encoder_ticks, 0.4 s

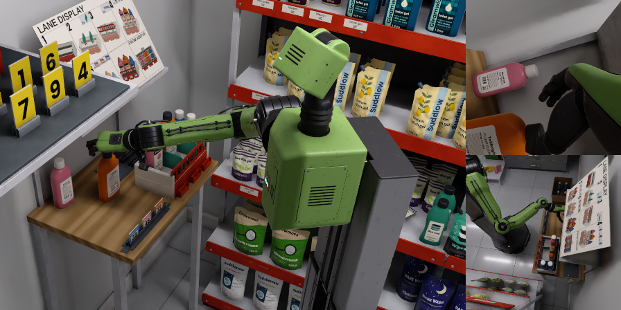R joints -6 55 105 -57 25, 492 -534 1057, 14 -63 -77, 97 -9 25, 60, tips 15 9 124, 24 84 125, 7 84 126, -10 40 66. Torso joints 849. Base. Camera 462 973 2125, -20 -79 -58, -98 19 7
1976,2678,3238,1400,2334,60,15,9,124,24,84,125,7,84,126,-10,40,66,849,0,0,2048

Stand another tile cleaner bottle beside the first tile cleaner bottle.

2101,2615,3187,1243,2300,60,15,9,124,24,84,125,7,84,126,-10,40,65,849,0,0,2048
